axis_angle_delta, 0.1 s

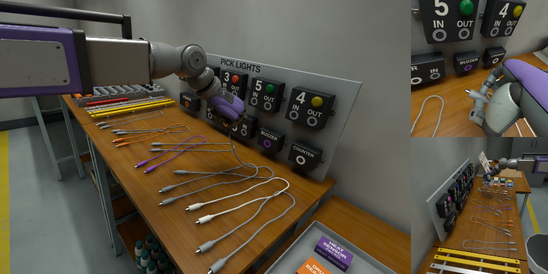R 749 -88 142, 29 28 -91, 64 -77 -3, 0, tips 18 37 105, 19 57 103, 7 33 70, -8 29 63, -17 31 56. Base. Camera 311 -461 390, 61 65 -46, 75 -66 6

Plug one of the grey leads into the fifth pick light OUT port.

position: 2.2 -1.4 1.6; rotation: -0.01 -0.09 -1.00 16.4; gripper: 0.0; thumb: 0.4 2.5 -2.1; index: 0.6 -2.1 -1.9; middle: 0.0 0.0 0.0; ring: 0.0 0.0 -0.1; little: 0.1 0.0 0.1
base: 0.0 0.0 0.0
